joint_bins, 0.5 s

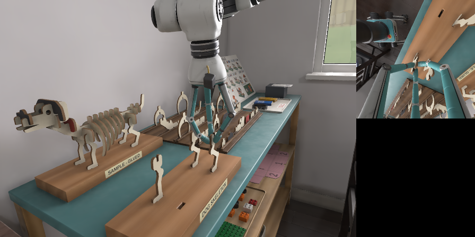R joints 82 34 -98 103 -98 89 -79, 422 -94 120, -7 -14 -99, 86 -51 1, 7, tips 0 -8 200, 10 5 199, -9 5 200. Torso joints 458. Base. Camera 471 459 342, 6 -95 -29, -100 -4 -5

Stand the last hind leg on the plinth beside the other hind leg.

128 128 128 128 128 128 128 8 128 114 134 129 138 130 126 139 131 128 128 128 128
